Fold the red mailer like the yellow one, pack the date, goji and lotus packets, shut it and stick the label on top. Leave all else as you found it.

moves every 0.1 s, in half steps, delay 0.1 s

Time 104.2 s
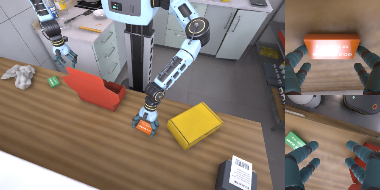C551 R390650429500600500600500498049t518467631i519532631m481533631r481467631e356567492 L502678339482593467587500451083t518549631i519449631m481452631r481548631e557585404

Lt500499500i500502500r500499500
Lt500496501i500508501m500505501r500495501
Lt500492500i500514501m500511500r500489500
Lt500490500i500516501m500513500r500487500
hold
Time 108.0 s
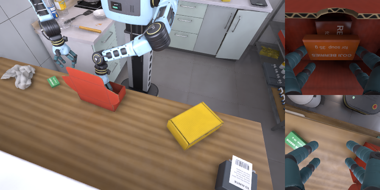C551 R390650429500600500600500498050t518467631i519533631m481533631r481467631e356567492 L439674391486593465593500463082t518547631i519449630m481458631r481542631e516589403

L503496499t500501500i500499500m500499500r500501500
L503492499t500503500i500497500m500497500r500504500
R500498500500498500500 L503484502t500505500i500495500m500494500r500506500
R488500497500488500500 L504458505t500511500i500490500m500485500r500515500
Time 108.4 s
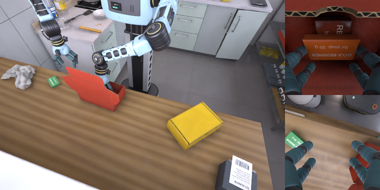C551 R390650429500600500600500498070t518457631i519543631m481543631r481457631e356567492 L439674390486593465593500463086t518550631i519447630m481457631r481543631e516589402

R474502493500476500500 L507426509t500507500i500494500r500513500
R456506488500462500500 L516388512501502498500i500499500e528440484
R445508483500452500500 L532370512504504498500e548426482
R437508481499446502500 L571386505509510493500i500503501e583430482
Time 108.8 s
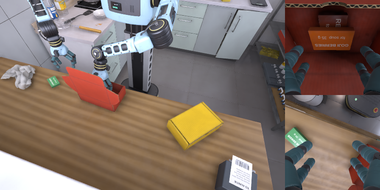C551 R385651428500600500599500512071t518456631i519543631m481543631r481457631e356568493 L441661392486593466593500462100t518557631i519441630m481444631r481556631e520581400

R434508481499444502500 L613422495516516489500e612446488
R434510481499444502500 L646462485523520486500e639466497
R432510480499446502500 L664484479525524485500e648478510
R429518483499448502500e502502492 L669498478526524483500e644486524
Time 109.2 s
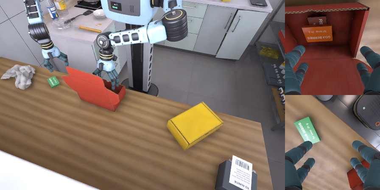C551 R374653424500600500591499542071t518456631i519543631m481543631r481457631e356569493 L458649391488596474589499454098t518557631i519443631m481443631r481557631e541573399

R429524486499454502500e502512489 L669504478526526483500e637490536
R433536490499464502500 L668506480526526483500e629494545
R439542496499478502500 L664504479526524483500e613496549
R451544501499488502500 L643504483523522486500
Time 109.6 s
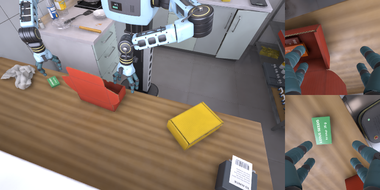C551 R363657422500600500578500563071t518456631i519543631m481543631r481457631e356571492 L484649387494599489581499442098t518557631i519443631m481443631r481557631e563572405

R463538503 L615502487519516488500
R477524503 L572502492512510491500
L539502498
hold
